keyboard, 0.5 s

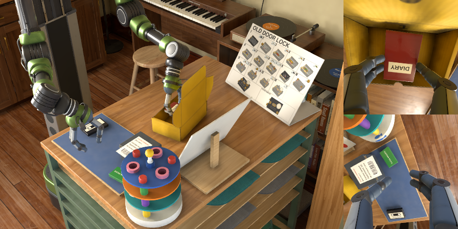R -321 993 1170, 21 98 -7, -88 16 -44, 38, tips 0 -28 145, 12 27 146, -12 27 147. L -21 1085 1493, 12 99 -7, -54 0 -84, 65, tips 0 41 145, 12 -41 147, -12 -42 146. Base. Camera 1160, -2 60 80, 100 4 0

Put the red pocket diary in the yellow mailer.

R> x1 L> f38 x15
